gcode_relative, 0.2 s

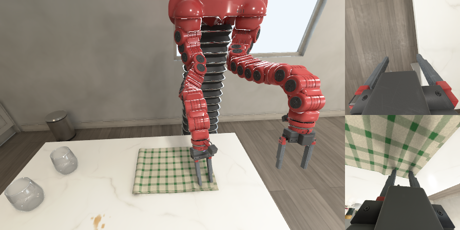R 759 -171 18, 44 10 -89, -23 97 0, 34. L 769 134 97, 31 -2 -95, -6 -100 0, 80. Camera 1119 -306 582, -82 3 -57, 5 100 -2

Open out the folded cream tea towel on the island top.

T1 G91 G1 X-0.7 Y0.3 Z-0.3 A0.0 B-0.2 C0.0 S29.4
T2 G91 G1 X0.0 Y-0.1 Z0.0
